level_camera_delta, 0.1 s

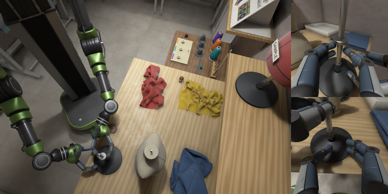R -226 882 74, 81 53 -25, -23 -10 -97, 33, tips 0 -26 145, 12 25 146, -12 24 146. L -174 812 94, 23 13 -96, -97 1 -23, 17, tips 0 17 146, 12 -17 147, -12 -17 147. Camera 926, 3 89 45, 100 -3 0

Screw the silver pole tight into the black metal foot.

R511516498500500500501t500500500i500500500m500501500 L498481513492500499522t500512500i500489500m500489500
